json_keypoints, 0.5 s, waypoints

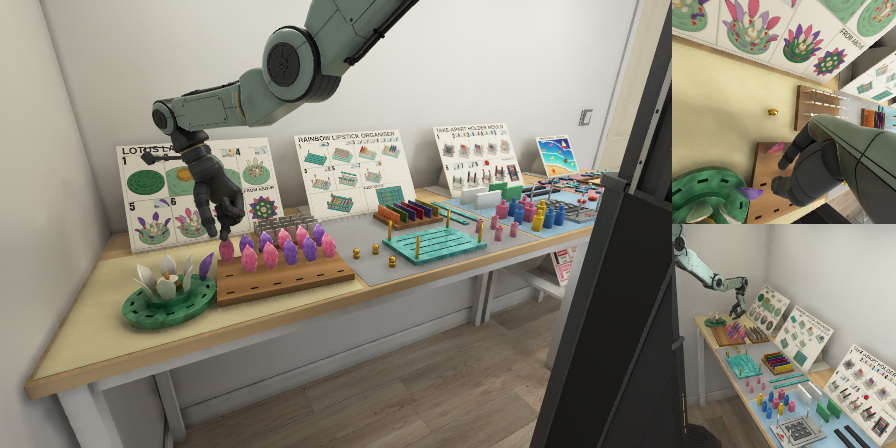R 629 -138 97, -34 58 -74, -20 -81 -55, 4, tips 20 40 149, 21 73 150, 8 53 89, -14 48 79. Base. Camera 209 425 357, 24 -90 -36, -97 -25 -2
{"arm": {"points": [669.8, -207.4, 186.1, 631.8, -127.8, 103.8, 627.1, -147.3, 90.6], "thumb": [19.6, 39.7, 148.6], "index": [21.0, 72.8, 150.5], "middle": [8.2, 52.6, 89.2], "ring": [-13.6, 48.4, 79.4]}, "base": [0.0, 0.0, 0.000]}

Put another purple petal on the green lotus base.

{"arm": {"points": [688.6, -255.3, 175.3, 617.7, -196.6, 97.3, 624.6, -214.0, 81.7], "thumb": [19.2, 39.0, 148.6], "index": [20.5, 72.7, 150.4], "middle": [8.4, 52.7, 87.8], "ring": [-13.6, 48.3, 79.5]}, "base": [0.1, 0.0, 0.000]}
